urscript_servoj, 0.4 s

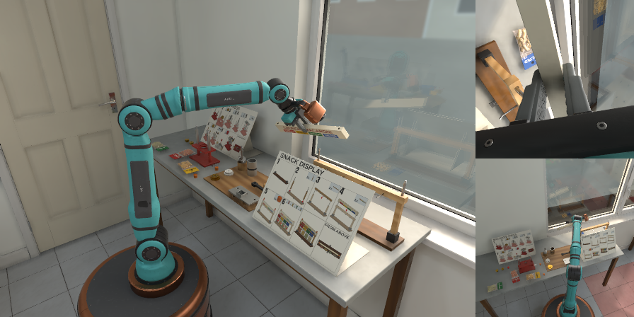R joints 7 -3 91 7 52 60, 766 -70 325, 64 1 -77, 72 33 61, 19. Base. Camera 98 -1203 779, 27 87 -42, 95 -31 -2
servoj([0.1305, -0.0466, 1.5853, 0.1250, 0.9104, 1.0554])
rq_move(210)
set_base([0.000, 0.000, 0.0000])

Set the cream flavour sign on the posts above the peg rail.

servoj([0.3167, 0.0139, 1.4580, 0.1521, 1.0867, 0.8791])
rq_move(255)
set_base([0.000, 0.000, 0.0002])
